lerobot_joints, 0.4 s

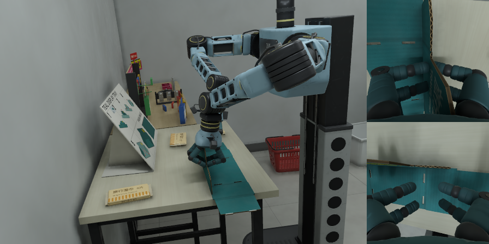R joints 94 15 -113 118 -116 60 19, 363 49 67, 24 23 -94, 7 -97 -22, 31, tips 19 -25 112, 19 23 111, -19 27 116, -19 -23 111. L joints 101 60 -125 125 -111 62 71, 407 220 48, 18 0 -98, 98 1 18, 0, tips 19 9 107, 19 -5 105, -19 -5 105, -19 9 107. Torso joints 712. Base. Camera 502 1117 507, -4 -95 -31, -99 8 -10
{"right_j1.pos": 94.5, "right_j2.pos": 15.4, "right_j3.pos": -113.4, "right_j4.pos": 117.7, "right_j5.pos": -116.3, "right_j6.pos": 59.5, "right_j7.pos": 19.1, "right_grip.pos": 28, "right_thumb_x.pos": 18.6, "right_thumb_y.pos": -24.6, "right_thumb_z.pos": 111.6, "right_index_x.pos": 18.6, "right_index_y.pos": 22.9, "right_index_z.pos": 110.9, "right_middle_x.pos": -18.6, "right_middle_y.pos": 26.6, "right_middle_z.pos": 116.5, "right_ring_x.pos": -18.6, "right_ring_y.pos": -22.6, "right_ring_z.pos": 111.2, "left_j1.pos": 100.5, "left_j2.pos": 59.8, "left_j3.pos": -124.6, "left_j4.pos": 125.4, "left_j5.pos": -111.4, "left_j6.pos": 62.3, "left_j7.pos": 71.5, "left_grip.pos": 0, "left_thumb_x.pos": 18.6, "left_thumb_y.pos": 8.8, "left_thumb_z.pos": 107.0, "left_index_x.pos": 18.6, "left_index_y.pos": -4.8, "left_index_z.pos": 104.7, "left_middle_x.pos": -18.6, "left_middle_y.pos": -4.8, "left_middle_z.pos": 104.7, "left_ring_x.pos": -18.6, "left_ring_y.pos": 8.7, "left_ring_z.pos": 106.9, "t1.pos": 712.2, "forward.pos": 0.0, "left.pos": 0.0, "turn_left.pos": 0.0}

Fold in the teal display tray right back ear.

{"right_j1.pos": 93.3, "right_j2.pos": 27.8, "right_j3.pos": -114.4, "right_j4.pos": 114.1, "right_j5.pos": -110.3, "right_j6.pos": 47.6, "right_j7.pos": 1.2, "right_grip.pos": 33, "right_thumb_x.pos": 18.6, "right_thumb_y.pos": -26.6, "right_thumb_z.pos": 110.6, "right_index_x.pos": 18.6, "right_index_y.pos": 26.9, "right_index_z.pos": 110.9, "right_middle_x.pos": -18.6, "right_middle_y.pos": 26.6, "right_middle_z.pos": 110.5, "right_ring_x.pos": -18.6, "right_ring_y.pos": -26.6, "right_ring_z.pos": 110.2, "left_j1.pos": 100.4, "left_j2.pos": 59.9, "left_j3.pos": -124.7, "left_j4.pos": 125.4, "left_j5.pos": -111.9, "left_j6.pos": 62.2, "left_j7.pos": 71.7, "left_grip.pos": 0, "left_thumb_x.pos": 18.6, "left_thumb_y.pos": 2.3, "left_thumb_z.pos": 102.0, "left_index_x.pos": 18.6, "left_index_y.pos": 5.0, "left_index_z.pos": 97.7, "left_middle_x.pos": -18.6, "left_middle_y.pos": 5.1, "left_middle_z.pos": 96.7, "left_ring_x.pos": -18.6, "left_ring_y.pos": -2.1, "left_ring_z.pos": 98.9, "t1.pos": 712.2, "forward.pos": -0.2, "left.pos": 0.1, "turn_left.pos": 0.0}
